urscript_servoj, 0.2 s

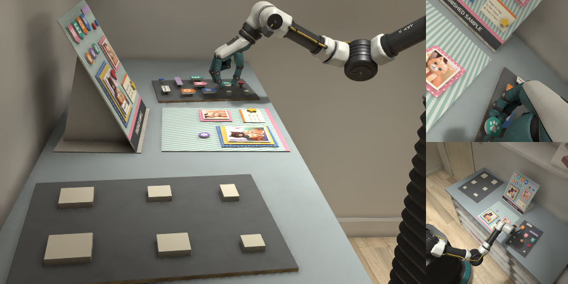R joints 35 41 87 39 -80 1, 567 -489 60, 1 0 -100, 100 -7 1, 22, tips 15 28 124, 24 65 125, 6 65 125, -10 40 60, -21 40 54. Torso joints 273. Base. Camera 1007 960 506, -25 -89 -39, -97 25 4
servoj([0.6095, 0.7206, 1.5142, 0.6819, -1.3890, 0.0221])
rq_move(197)
set_thumb([0.015, 0.028, 0.124])
set_index([0.024, 0.065, 0.125])
set_middle([0.006, 0.065, 0.125])
set_ring([-0.010, 0.040, 0.060])
set_little([-0.021, 0.040, 0.054])
set_torso([0.273])
set_base([0.000, 0.000, 0.0000])

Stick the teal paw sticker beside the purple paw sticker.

servoj([0.6932, 0.5609, 1.5047, 0.5057, -1.4669, 0.0344])
rq_move(236)
set_thumb([0.016, 0.036, 0.122])
set_index([0.023, 0.061, 0.124])
set_middle([0.006, 0.062, 0.124])
set_ring([-0.010, 0.041, 0.057])
set_little([-0.021, 0.041, 0.053])
set_base([0.000, 0.000, -0.0002])
